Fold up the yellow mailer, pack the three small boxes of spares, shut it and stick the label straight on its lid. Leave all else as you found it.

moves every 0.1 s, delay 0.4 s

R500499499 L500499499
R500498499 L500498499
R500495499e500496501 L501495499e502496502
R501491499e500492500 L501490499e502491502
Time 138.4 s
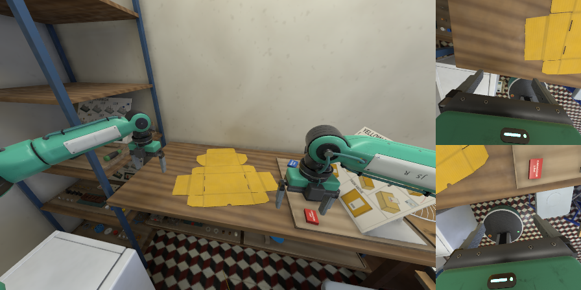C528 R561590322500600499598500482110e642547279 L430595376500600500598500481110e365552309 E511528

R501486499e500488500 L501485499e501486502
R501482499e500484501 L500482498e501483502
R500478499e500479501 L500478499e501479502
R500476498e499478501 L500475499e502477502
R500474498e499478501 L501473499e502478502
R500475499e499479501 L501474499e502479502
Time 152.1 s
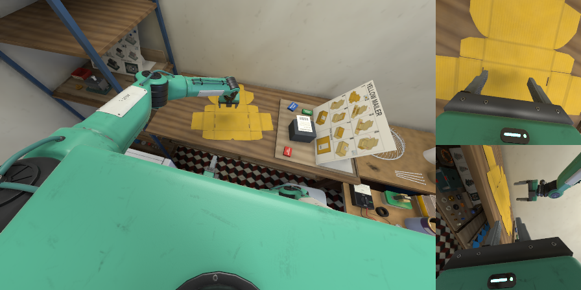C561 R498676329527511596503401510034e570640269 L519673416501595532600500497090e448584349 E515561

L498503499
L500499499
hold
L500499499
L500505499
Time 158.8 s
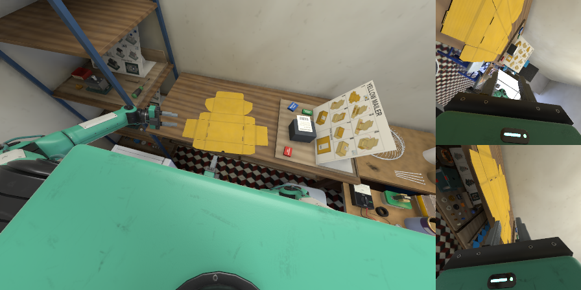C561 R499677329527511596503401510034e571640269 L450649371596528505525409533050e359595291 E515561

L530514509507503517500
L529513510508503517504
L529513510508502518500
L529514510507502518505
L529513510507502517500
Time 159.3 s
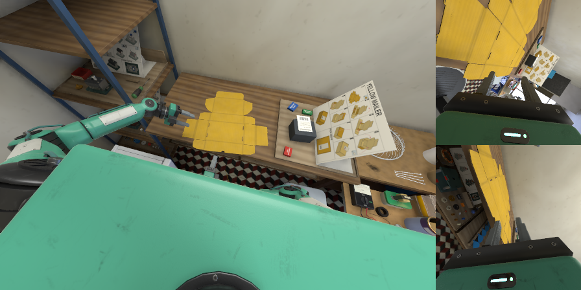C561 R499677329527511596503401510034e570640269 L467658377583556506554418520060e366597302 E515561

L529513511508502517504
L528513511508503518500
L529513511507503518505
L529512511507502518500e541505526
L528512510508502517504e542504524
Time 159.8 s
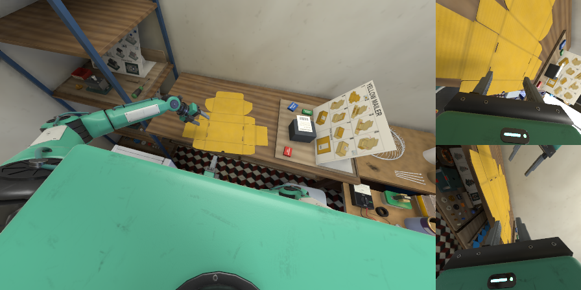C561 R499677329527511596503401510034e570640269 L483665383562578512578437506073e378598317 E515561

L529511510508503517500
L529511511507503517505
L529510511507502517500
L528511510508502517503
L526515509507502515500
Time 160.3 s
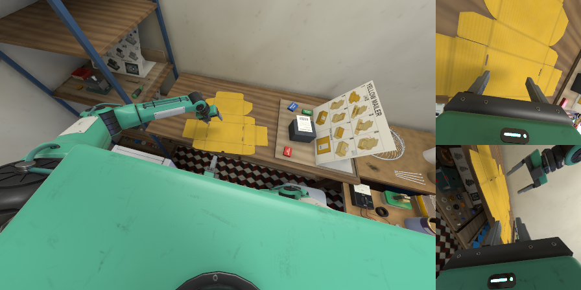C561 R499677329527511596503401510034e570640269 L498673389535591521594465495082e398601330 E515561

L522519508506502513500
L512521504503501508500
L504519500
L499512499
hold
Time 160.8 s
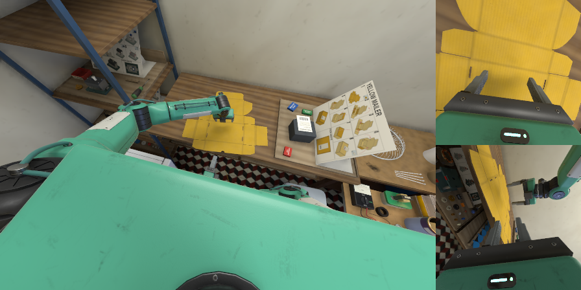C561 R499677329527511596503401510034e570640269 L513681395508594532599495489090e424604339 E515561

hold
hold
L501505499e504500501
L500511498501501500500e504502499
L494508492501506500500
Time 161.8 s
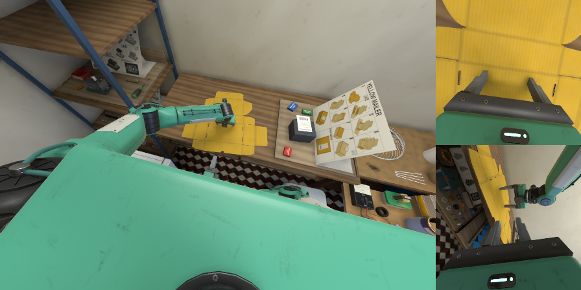C561 R498677329527511596503401510034e569640269 L513690394507594534598500482090e431607338 E515561

L492487490499507501500
L497472495499503500497e488485506
L493464497497499495500e479482504
L485468494494497491495
L479477492492495488500
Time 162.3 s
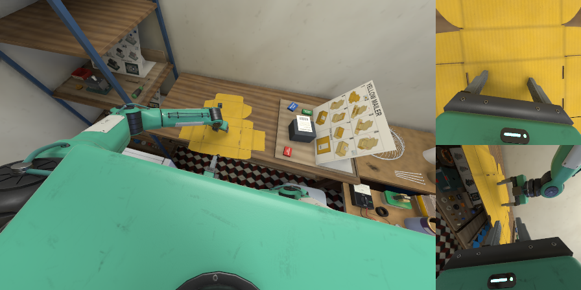C561 R499677329527511596503401510034e570640269 L505690386515594532591500458090e417606336 E515561

L478484491491495486496
L478488491490495485500
L478488491490495485496
L478488491491495485500
L478487492491495485496
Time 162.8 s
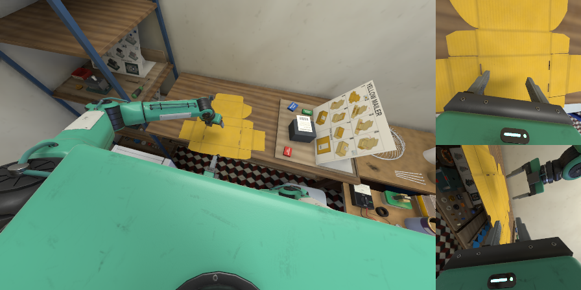C561 R499677329527511596503401510034e570640269 L498675383527593524591483462078e403598335 E515561

L478487492491495485500
L478487492491495486495
L478487491491495486500
L478487491491495485496
L478486492491495485500
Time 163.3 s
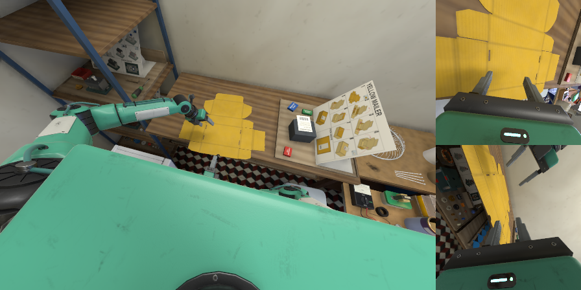C561 R499677329527511596503401510034e570640269 L485669379551585511585452477070e384595325 E515561

L478486492491495485496
L477486492490495485500e484497481
L477486492490495485496
L478485493491495485500
L478486493491495486495
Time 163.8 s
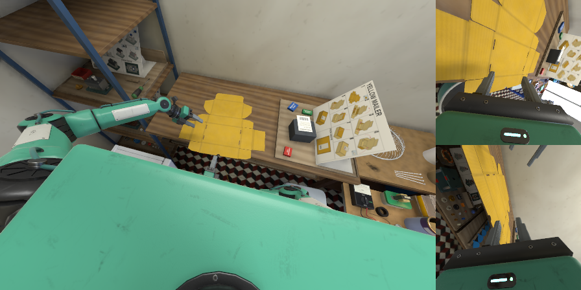C561 R499677329527511596503401510034e570640269 L473662376571570504570429494057e371592314 E515561

L478485493491495485500
L477485493491495485496
L477485493491495485500
L477485494491495485496e493505481
L478485494491495486500e495509481
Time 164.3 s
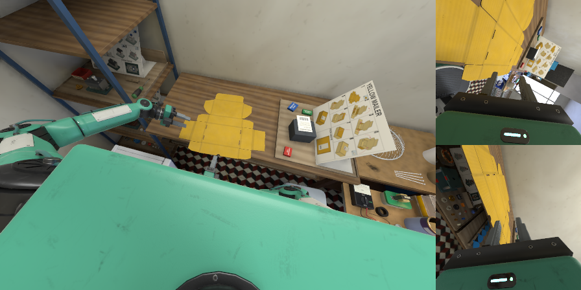C561 R499677329527511596503401510034e570640269 L460655372587549501548413514048e363590303 E515561

L479486494492496487500e497510482
L481488495493496488500e499512483
L486491495494497491500e500511486
L492494497497498495500
L498497498499499498497
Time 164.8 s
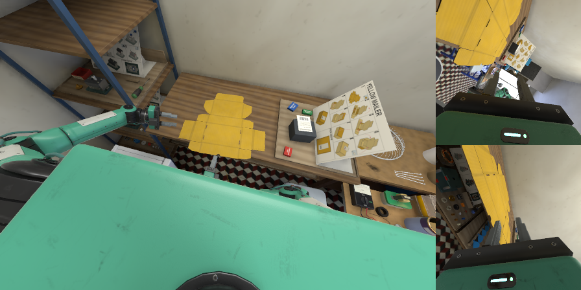C561 R499677329527511596503401510034e571640269 L447647370597524504521408533040e358592293 E515561

hold
hold
hold
hold
R509512502503498500500
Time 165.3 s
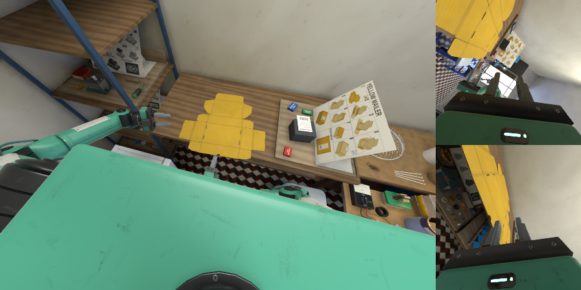C561 R499677329527511596503401510034e571640269 L441645368599513506509409540037e357595287 E515561

R518525505506495499500
R524532507507494498500
R524531510507494498490 L501498499
R518523516505496499500e501497505
R512511522503498500492
R507503525501499500500
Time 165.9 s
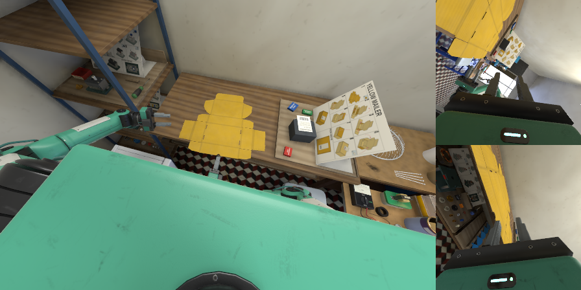C561 R504684331523505597501400505034e573640268 L441645368599513506509409540037e358595287 E515561

R505500523
R503498514
hold
hold
R500499499500500500484
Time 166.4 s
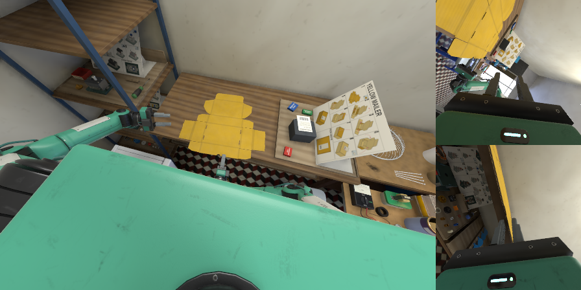C561 R512693342518498598500400498016e574639270 L441645368599513506509409540037e357595287 E515561

hold
hold
L501499499
R501497499
R503486498497498501500
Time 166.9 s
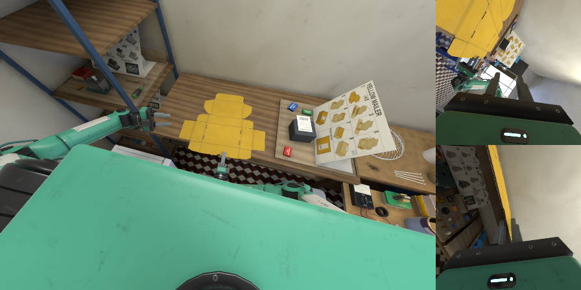C561 R512692344518498598500400498003e574638272 L441645368599513506509409540037e357595287 E515561

R506473498494495501500e533488511
R510464498493492501500e545480515
R512460498492490501500e549476514
R514461499493487500500e551472512
R515465499494485500500e550468511
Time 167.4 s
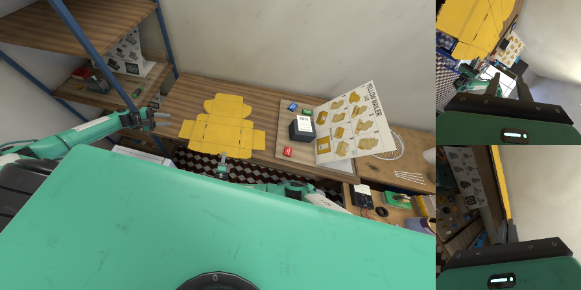C561 R513689344516502599500400502002e577637272 L441645368599513506509409540037e358595287 E515561

R516469499495484500500e548465509
R516472499496484499500e544464507
R515477500497484499500e539464505
R515481501497484499500e536463504 L501501499
R515484502498484500500e532465502 L502514499e509519498
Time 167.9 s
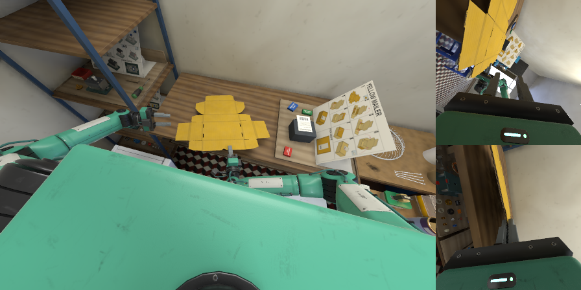C561 R519669343492517598499402517002e603624279 L441645368599513506509409540037e357595287 E515561

R513487502499484500500 L504529499e519536495
R511491502500487499500 L505541499e528546493
R509492501500490499500 L505546499e534549493
R505496500500495500500 L505541498e532540496
R502498499 L504531499e524525501
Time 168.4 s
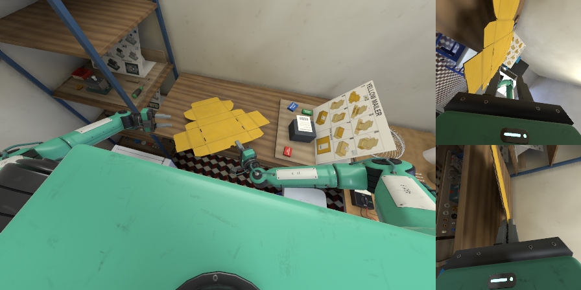C561 R526659344463524590492403522002e625603281 L441649368599513506510409540037e358598287 E515561

L503516499
L501505499
hold
hold
hold
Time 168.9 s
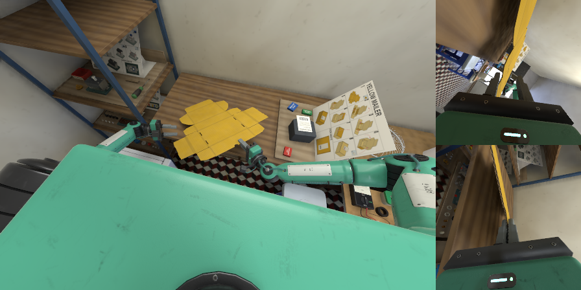C561 R529657344453525584488403522002e632595280 L443670369599513506509409540037e373619283 E515561

hold
L512502503
L523506506499500499494
L528505506
L526502503499500500480
L518494502
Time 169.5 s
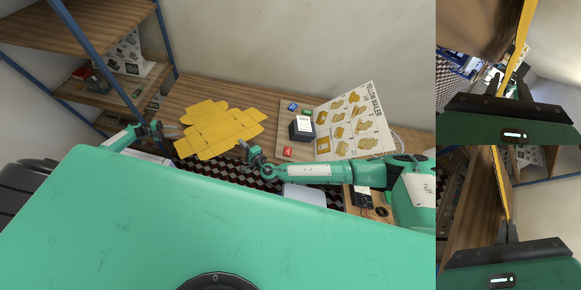C561 R529657344453525584488403522002e632595280 L444671369599513506510409540037e374619284 E515561

L507489502
L502491502
hold
hold
L500499499500500500488
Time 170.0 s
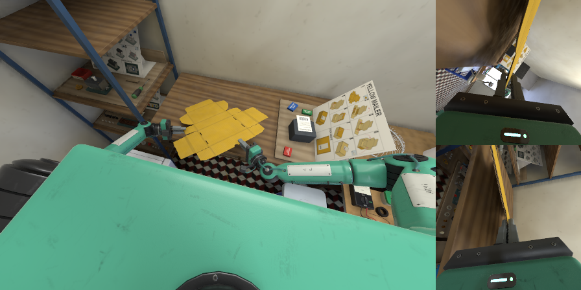C561 R529657344453525585488403522002e631595280 L455671372599512506509409541012e380624287 E515561

R500499499501499500500
hold
hold
L501499499501500500500
R501500499499500500500 L501498498505500502500
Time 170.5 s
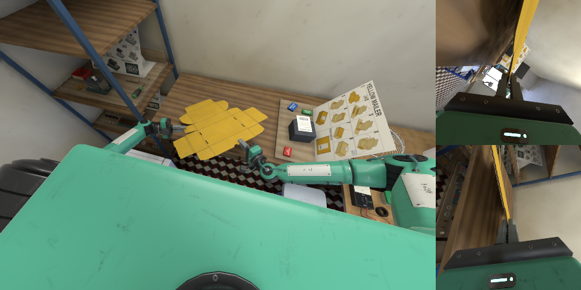C561 R529657344453525585488403522002e631595280 L456670372599512506509409541003e379623287 E515561

R501501498498500499500 L501498497510500504500
R500502498498499498500 L501497497514500505500
R500503498497500498500 L501497497517500506500e493497495
R500503498497500498500 L501496497517500506500
R501503499497500498500 L502497497518500506500
R501503499497500499500 L502497497518500506500
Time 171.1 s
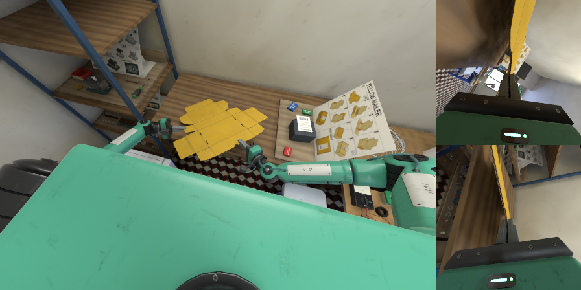C561 R529657344453526584488403523002e631595280 L456670372599514507511407534002e378623286 E515561

R501503499496500499500 L502498496518501506500
R500503499496500498500 L503498496518501506500
R500503499497500498500 L503498495518501507500
R500503499497500498500 L503498495518502507500
R500503499496500499500 L503498495518502506500
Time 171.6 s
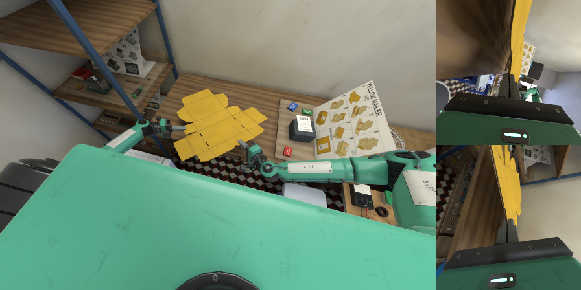C561 R529659344453533582484405528002e631593282 L456668371597521513521402504002e375622281 E515561

R500503499496500498500 L503498495518503506500
R500503499496500498500 L504498495518503506500e499500494
R500503500497500498500 L504499495518503507500
R500503499497500498500 L504499494518503507500
R500503499496500498500 L504498494518503506500
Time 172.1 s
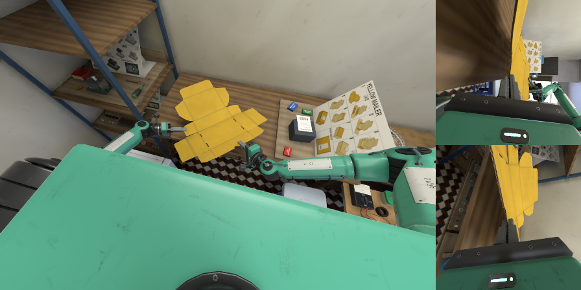C561 R530661344455539580481408534002e631591284 L457668370594527520532409474002e374622276 E515561

R500503499496500497500 L504499493518503506500
R500504499496500497500 L504499494517504507500
R500504499496500498500 L504499494517504507500
R500504500496500497500 L505499494517504507500
R500504500496500497500 L505500493517504507500
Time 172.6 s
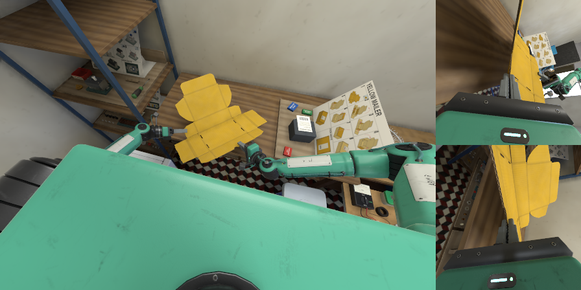C561 R530663344456546577478411540002e630588286 L457668368591531526541427445002e373623271 E515561

R500504500496500497500 L505500493517504507500
R500504499496501497500 L505500493516505507500
R500504499497501497500 L505500493516504507500e501502494
R500504500497500497500 L506501492517504508500
R500504500496500497500 L506501492516504508500
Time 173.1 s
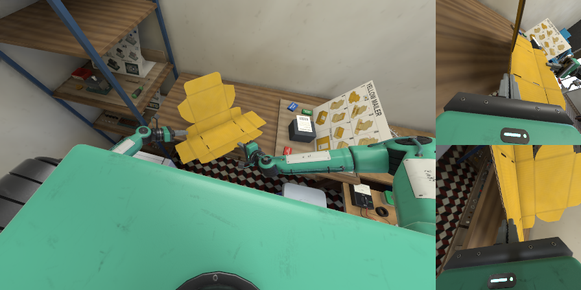C561 R530665344457552574475415546002e629586289 L459668365588535533546454424002e373624265 E515561

R500503500496500497500 L506501492516504508500
R500504500497500497500 L506501491516503508500
R500504500497500497500 L506502491516502508500
R500504500496501497500 L507503491515502508500
R500504500496501497500e493495508 L507503491515502509500
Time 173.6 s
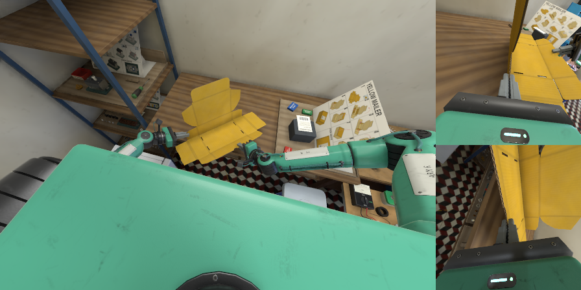C561 R530667344460558570472419551002e627583293 L460669363584537539547486413002e374625260 E515561

R500504501497500497500e495500504 L506503491516502509500
R499504501497500497500e495501504 L506504491516502508500
R499504500497501497500e493499506 L507505492516502508500
R499503500497501497500e492496508 L507505492515502508500
R500503501498500497500 L506504492512502507500
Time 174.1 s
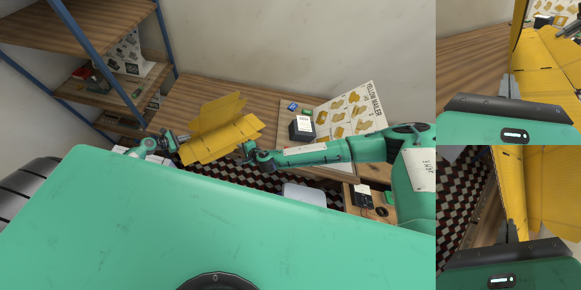C561 R530669343462565566469424557002e625580296 L462671359578538549545520413002e376627253 E515561

R499503501498500497500 L505503493509502505500
L505501496505501503500
R499500500 L504500497
hold
hold
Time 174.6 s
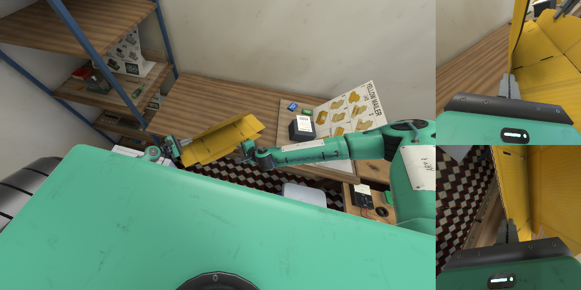C561 R530671344464570562466428561002e623579297 L464674356573535559539550423002e381630244 E515561

R499500500 L502499499495502497500
R499501500 L501499501491502495500
R499503501 L500499502488501493500
R499504501 L500499503486501492500
R499503500499501499500 L500498503485501491500
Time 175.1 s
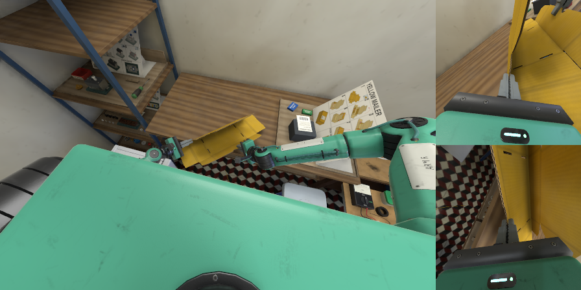C561 R530672344464571561466430562002e622578298 L464674356572534561538555425002e383631242 E515561

R499503500 L500498503485501491500
R500504500499500498500 L500499503485501491500
R500504499 L500500503485501491500
R499503499 L500500503485501491500
R500504499 L499500503485501491500
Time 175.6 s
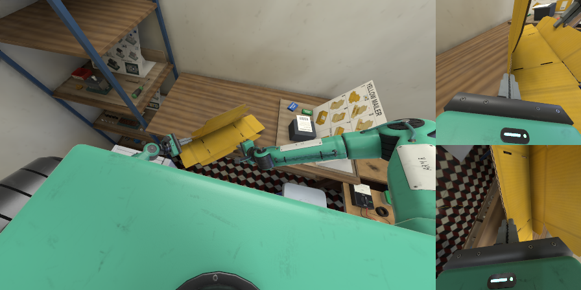C561 R530673344465571561466430562002e622579298 L463674358576537553543533416002e379629249 E515561

R500504500499500498500 L499500504485501491500
R500504500 L499500504485501491520e499499517
L495498502485501491500
L487496500484501491500
L475489496485501492500
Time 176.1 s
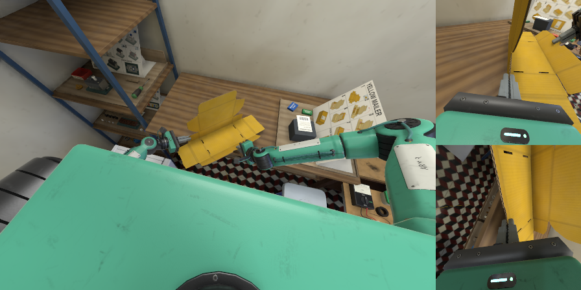C561 R530675344465572560465431563002e621580299 L461675361582538543545503411002e378628256 E515561

R500500498500501500500 L467482493489503496500
R495500495500505500500 L474474492495507503500
R490500491500510500500 L486469494501510509500e471466517
R485501488500514500500 L493467496504512512500
R482502487500515500500e477523505 L495470499504513512500
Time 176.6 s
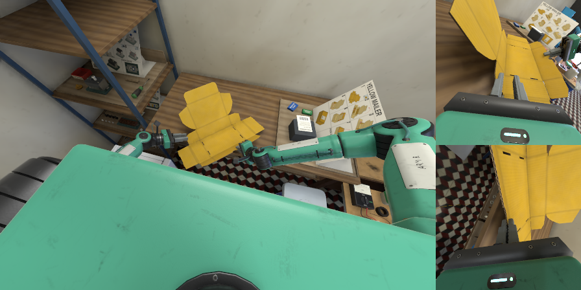C561 R529676344466573560464431563002e620580299 L455673361588535532542472414022e374625261 E515561

R480502486500516501500e473525505 L498477509504513512500
R479502486499517501500 L499485521504513513494
R479504487499516501500 L502495534504513513500
R478506488500516501500 L504502544505512512484
R478507490500516501500 L506505548505512512500
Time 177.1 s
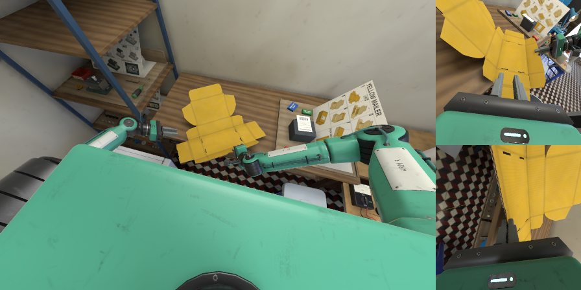C561 R523677340478572566477431568002e613589300 L446658359586548516530477408022e360608269 E515561

R477507490499517501500e462526498 L506505549504512513500
R477508491499516501500e462523497 L505504549504512513500
R478508492500515501500e464523494 L505505548505512512500
R482507492500512501500e470518493 L505505547505512512500
R487505494499509502500e478513495 L507507544505512513500
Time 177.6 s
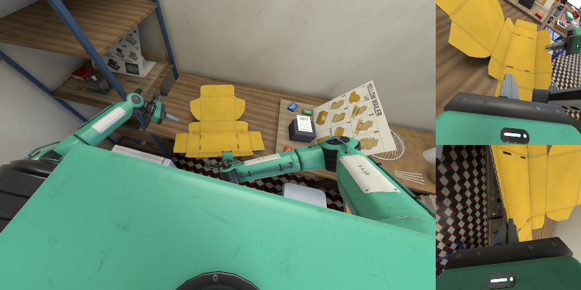C561 R512680334500571571499429571002e596606300 L448657378575566501511489401000e369608293 E515561

R493503496499505502500e488507497 L513512534505512513500
L518519522505512513500
L518520511504510511500
L515517504503507508500
L508509500502504504500
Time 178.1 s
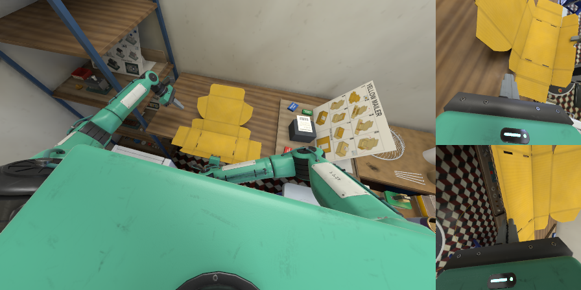C561 R501683330518570569517428568002e578616297 L451660404557582491489497401000e390607320 E515561

hold
L500499499
hold
L503501498
L508511495
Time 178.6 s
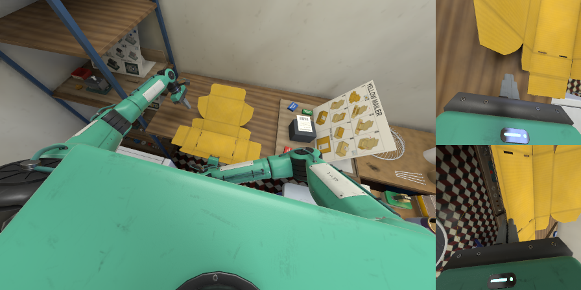C561 R500684330519570569518429568002e577617297 L458669411541590488473499404000e404606330 E515561

L514523492
L517530492
L516531493
L512526490
L508518486
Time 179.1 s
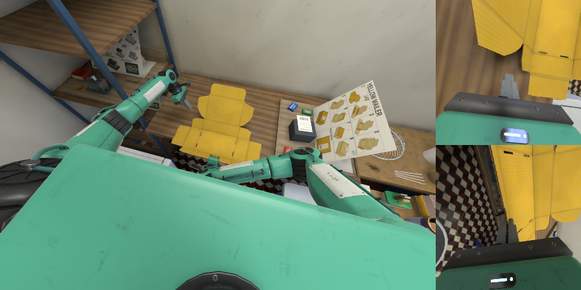C561 R500684330519570569518429568002e577617297 L459672411541590488473500404000e405607330 E515561

L503501480
L500484477
L501477475
L506477473e476497488
L512482471500500500500
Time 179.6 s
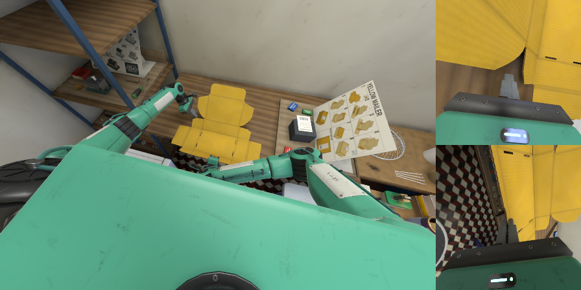C561 R500684330519570569518429568002e577617297 L466686406541590488473500404000e411613327 E515561

L517488471
L521494472
L523498475
L524503482
L522504491
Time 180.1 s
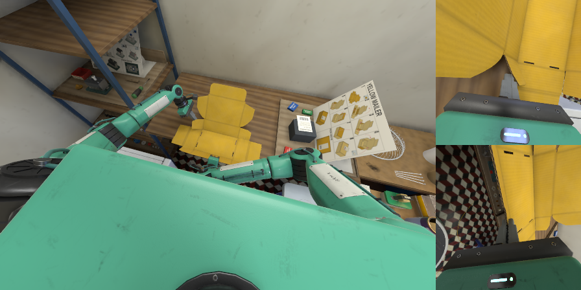C561 R500684330519570569519429568002e577617297 L468677393541591489473500404000e397613320 E515561

L508490498
L493474500
L480467495
L474471484
L471484470
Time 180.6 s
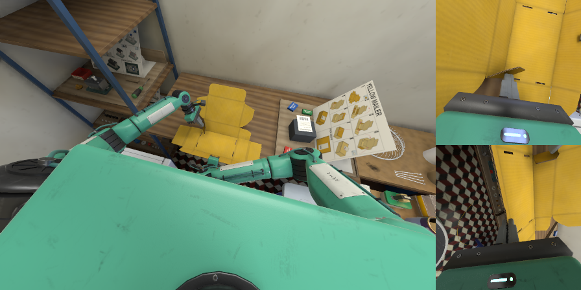C561 R500684330519570569518429568002e577617297 L479677383541591489473500404000e398617317 E515561

L470496460
R500499499499500501500 L470502455
L470503454
R500500499 L471503455
L470504454
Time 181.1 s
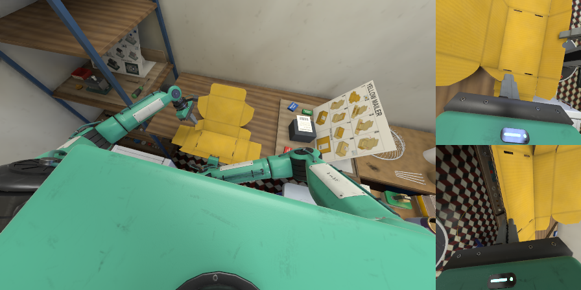C561 R500684330519570569518429568002e577617297 L469665376541591489473500404000e385611312 E515561

L471503455
L472503457
L476502464
L482502471
L490501484
